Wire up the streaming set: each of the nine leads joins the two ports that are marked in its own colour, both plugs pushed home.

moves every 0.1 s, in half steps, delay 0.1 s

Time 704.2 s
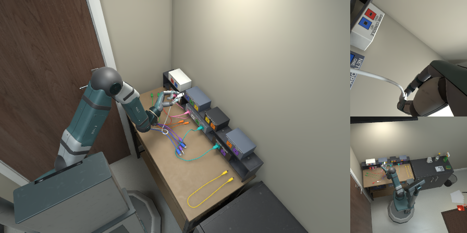C549 R508666437596487524472448581002t515535624i516561625m507544563e446602375

R492396509522498479500
R490398507520498480500
R489398506521498482500
R488398501520498483500
R487402500518498484500
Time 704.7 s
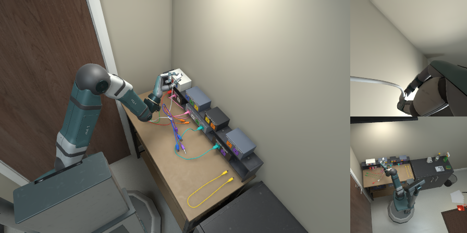C549 R506640438592468522462440570002t515535624i516561625m507544563e438595368

R486408498516498485500
R488418497515500486500
R489430496513500488500
R491440494510500490500
R491452494508500494500
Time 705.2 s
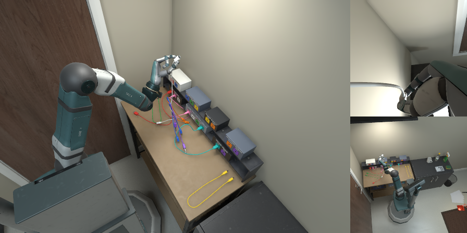C549 R503618437587455517455436562002t515535624i516561625m507544563e432590362

R495472496505500496500
hold
hold
hold
B499500500
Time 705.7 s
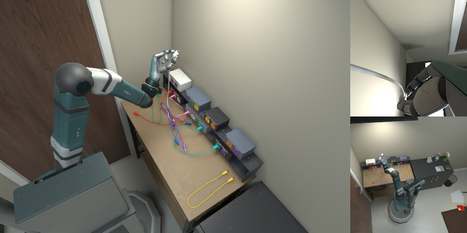C549 R502615436587453517453435561002t515535624i516561625m507544563e431590361

B493500500
R500500500 B480500500
B466500501
B454500501
B447500501
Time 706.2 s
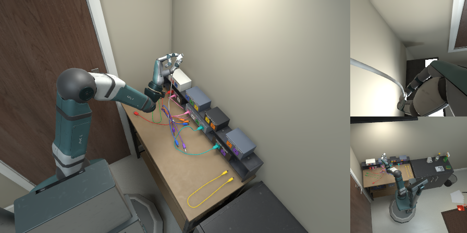C549 R511615422587453517453436561002t515535624i516561625m507544563e438590349

B441500501
B440500501
B442500501
B448500501
B457500501
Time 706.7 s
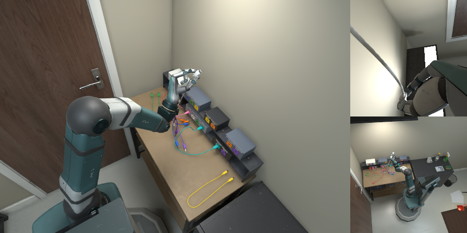C549 R525615398587453517453435560002t515535624i516561625m507544563e454590323

B469500501
B482500500
hold
hold
hold
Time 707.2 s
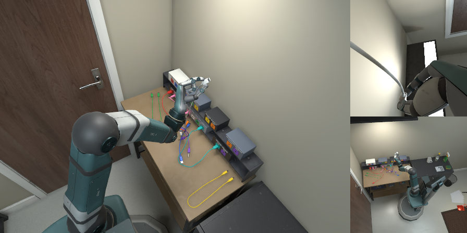C549 R529615391587453517453436560002t515535624i516561625m507544563e459590315

hold
hold
hold
hold
hold
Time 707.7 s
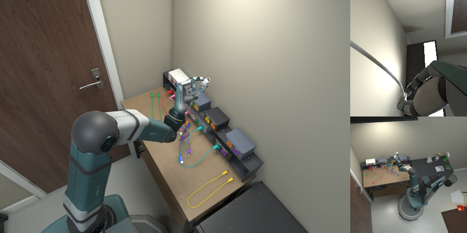C549 R529615391587453517453436560002t515535624i516561625m507544563e459590315

hold
hold
hold
R496482498502500499500
R490464497503498498500
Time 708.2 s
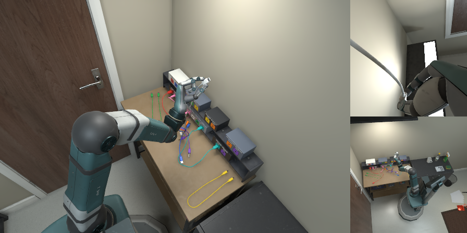C549 R529613391586453517453435560002t515535624i516561625m507544563e458589315

R485452496505498496500
R484444495506498495500
R485442496506498495500
R485442496506498495500
R482442496506498495500
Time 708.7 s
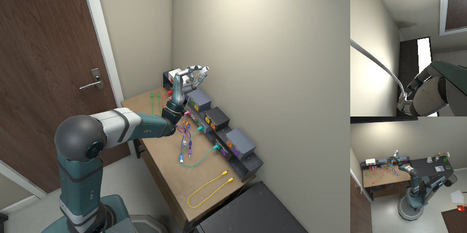C549 R525599390584448516449434556002t515535624i516561625m507544563e452586308

R482442496506498495500
R485448496505498496500
R488456497505498496500
R489464498
R492474499503500498500
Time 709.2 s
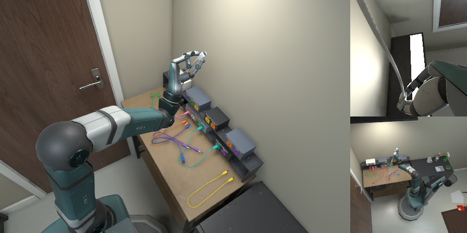C549 R522586389582445515446434552002t515535624i516561625m507544563e448584303

R494484499
hold
R500500500500500500500
hold
R500500500
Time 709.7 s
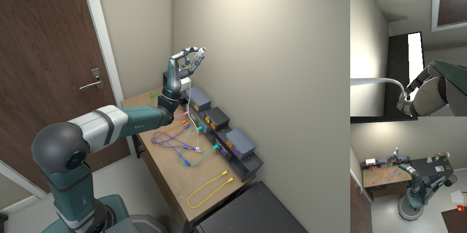C549 R521583388581444514445434551002t515535624i516561625m507544563e447584302

hold
hold
R503500500
hold
hold
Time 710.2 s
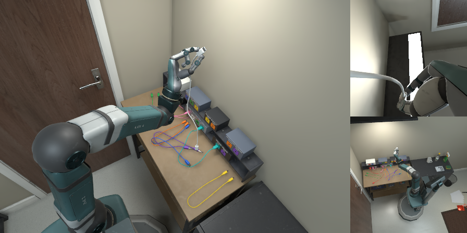C549 R521584389582444514445434551002t515535624i516561625m507544563e447584302

hold
hold
R497500502
R486502511498496501500
R472502523495492504500
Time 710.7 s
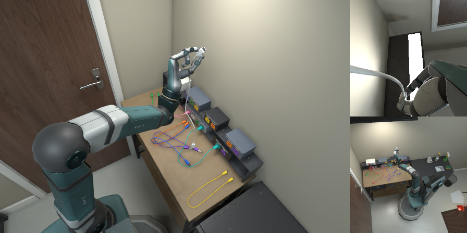C549 R520584390582444516445434551002t515535624i516561625m507544563e447584302

R458502537492488506500
R449504546492484506500
R444506552490482507500
R442506556488482507500
R440508557488484507500
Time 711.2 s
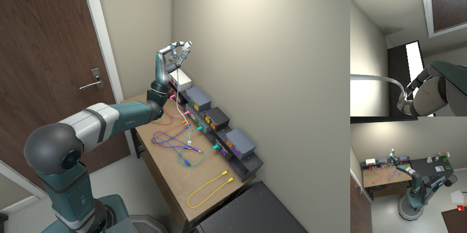C549 R507585402581451531442435549002t515535624i516561625m507544563e444584301

R440510557489484506500
R440514557488484507500
R442518556485484506500
R444522555485484506500
R445528554485486506500
